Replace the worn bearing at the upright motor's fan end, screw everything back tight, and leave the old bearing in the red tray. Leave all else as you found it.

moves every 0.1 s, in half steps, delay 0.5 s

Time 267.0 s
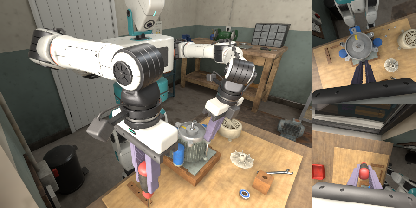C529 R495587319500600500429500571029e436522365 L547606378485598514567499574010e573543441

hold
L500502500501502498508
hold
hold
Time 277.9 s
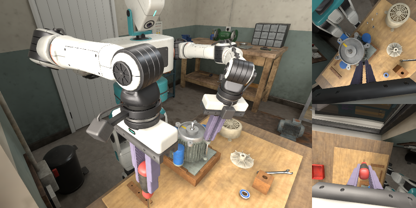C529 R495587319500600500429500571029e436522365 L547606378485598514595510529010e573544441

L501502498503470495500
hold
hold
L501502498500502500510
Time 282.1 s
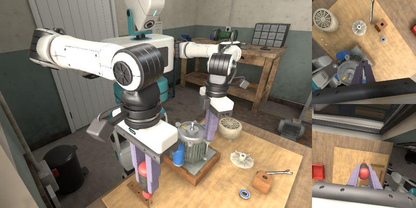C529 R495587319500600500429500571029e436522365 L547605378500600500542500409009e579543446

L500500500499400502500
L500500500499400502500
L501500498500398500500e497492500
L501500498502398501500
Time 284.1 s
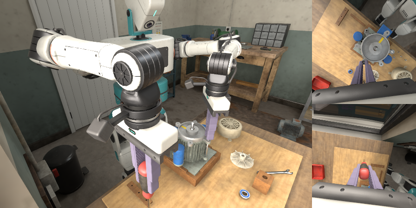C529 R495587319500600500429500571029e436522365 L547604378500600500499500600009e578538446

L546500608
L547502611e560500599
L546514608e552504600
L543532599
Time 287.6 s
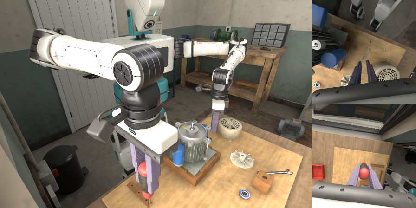C529 R495587319500600500429500571028e436522366 L567624421503600500542499591018e604545484

L432458447512604496500
L415482436512602496500
L407496430514600498500
L404500428513596499500
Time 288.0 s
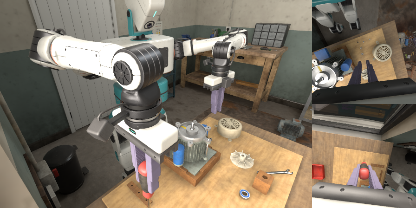C529 R495587319500600500429500570028e436522366 L565599419507600502593493535018e601535481

L405500426513596499500e411498408
L405500426514596500500e402498417
L406500429514594500500e395500427
L420512439514588500500e405494448
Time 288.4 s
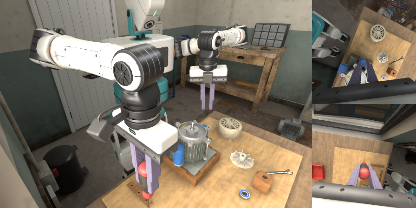C529 R495587319500600500429500571028e436522365 L547593406512599505590491458018e588532459

L447530458512578501500e432504465
L473542476509562501500e466520479
L492546490506542502500e491524489
L501542496503524502500e503522495
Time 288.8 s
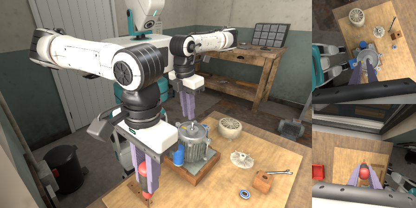C529 R495587319500600500429500571028e436522366 L525593391516598507539500408018e566532440

L503534500e507518497
L503520500498502499482e503508500
L500508500
L499500502500498500500
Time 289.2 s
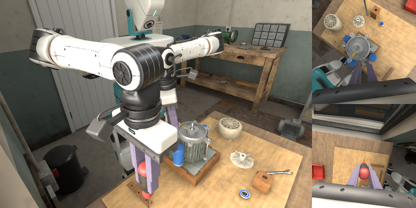C529 R495587319500600500429500571028e436522365 L518601384519598507492509401018e556535434

L500500500
hold
hold
hold
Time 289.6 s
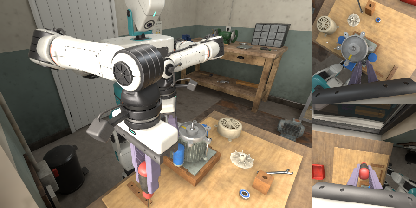C529 R495587319500600500429500571028e436522366 L518606384520598507487509401018e557537434

hold
L502500501492458497500
L500500500483414493500
L500502500481400492500e494488501
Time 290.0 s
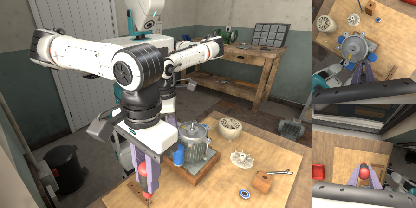C529 R495587319500600500429500571028e436522366 L518606384519598507488509401010e557537434

L500502500480400493500
L500502500480398493500
L500502500479398492500
L501500498480398491500e496488502
L501500498480398491500
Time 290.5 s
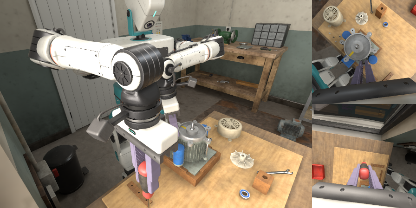C529 R495587319500600500429500571028e436522366 L518606384520598507530501404009e556536434

L501502498478398489500e495482504
L501502498478400489500
L501502498480400491500
L503502500480398491508
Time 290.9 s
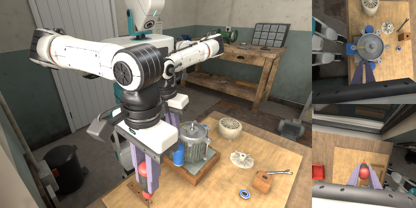C529 R495587319500600500429500571028e436522365 L518606385519598508588487454009e556535434

L503500500480398491500e493484503
L503500500480398491500
L503500500480398491500e490482503
L503500500480398491500
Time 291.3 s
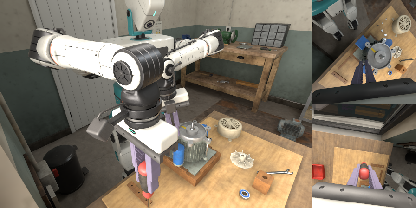C529 R495587319500600500429500571028e436522365 L517606385519598507593480530010e555532435

L504500501480400491500
L504500501481406492500e492482504
L504500501489442495500
L504500501497480498500
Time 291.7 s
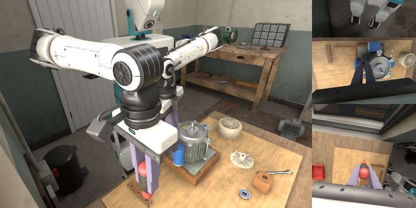C529 R495587319500600500429500571028e436522365 L517606384519598507542485589010e554528435

hold
hold
L504500501500500500510
L504500501500500500508
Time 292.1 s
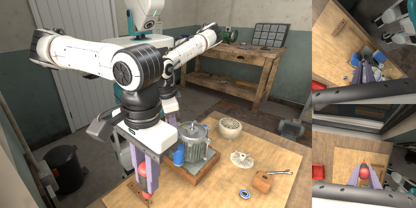C529 R495587319500600500429500571028e436522366 L517606384519598507473499596010e552526436

hold
L504500501501502498500
hold
hold
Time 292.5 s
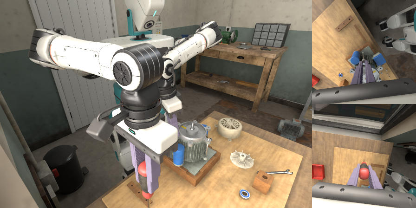C529 R495587319500600500429500571028e436522366 L517606384519598507469499595010e553526436

hold
hold
L497500500502508501500
L497500500508546503500
L500500500517584504500
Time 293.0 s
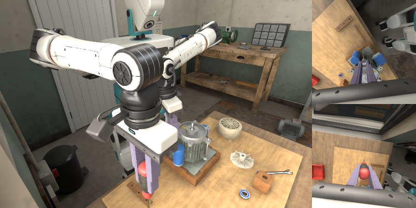C529 R495587319500600500429500571028e436522365 L518606384519598507469499595018e553526436

L502500501520602507500e505512496
L500500500521606508500
L500500500521606508500
L500500500521606508500e505514496
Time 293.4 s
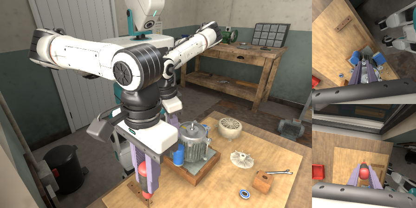C529 R495587319500600500429500571028e436522366 L518606384519598507484496599018e553526436

L500500500521606508500
L500500500521606508500
L500500500520606507500e504512498
L500500500520606507500
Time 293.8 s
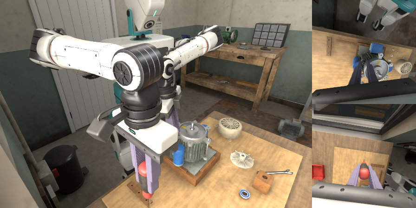C529 R495587319500600500429500571028e436522366 L518606384519598507559483579018e555530435

L499500502521606508500e501508498
L500500500521606508500
L500500500520606507500
L500500500520606507500e501508498
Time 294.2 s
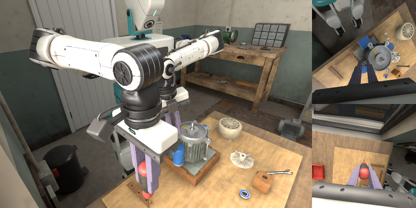C529 R495587319500600500429500571028e436522365 L518606384519598507598480507018e556533435

L500500500521604508500
L500500500521604508500
L500500500521606508500e501508498
L502500501520606507500
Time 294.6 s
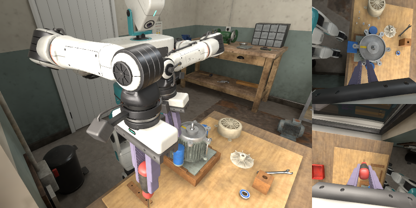C529 R495587319500600500429500571028e436522365 L518606384519598507572490431018e556536434

L500500500520606507500
L500500500521606508500e500504500
L500500500521606508500
L500500500520606509500
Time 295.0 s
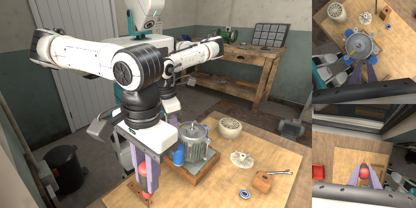C529 R495587319500600500429500571028e436522366 L518606384519598507500507400018e557538434

L500500500520606509500e503504500
L500500500520606507500
L500500500520606507500
L500500500520598507491
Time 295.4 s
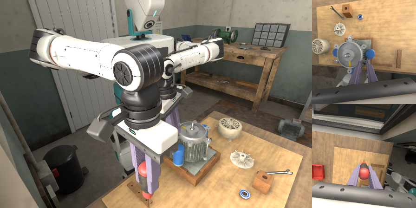C529 R495587319500600500429500571028e436522366 L518606384520598507428519434018e557539434

L500500500512560504500e498500499
L500500500503522502500
hold
hold
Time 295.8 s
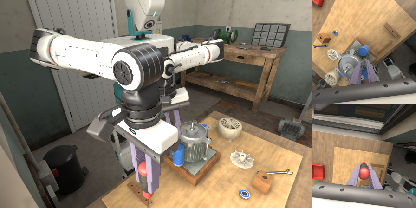C529 R495587319500600500429500571028e436522366 L518606385520598507402519510018e557541433

hold
hold
hold
L501500498498492499500
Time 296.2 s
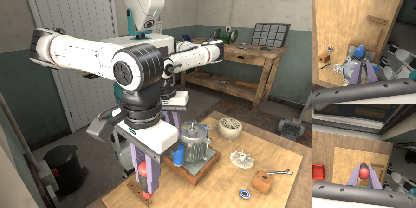C529 R495587319500600500429500571028e436522365 L518606384519598507409516537018e558541433

L501500498491454496500
L501500498483414493500e497492500
L503500500481396492500
L503500500479394492500
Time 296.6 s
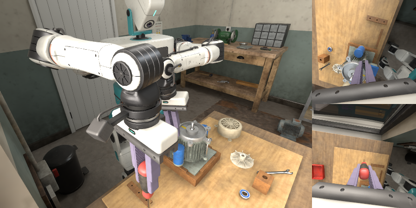C529 R495587319500600500429500571028e436522365 L517606385519598507409515537010e558541433

L503500500478394489500e499492502
L503500500480394491500
L503500500480394491500e497492500
L503500500479394492500
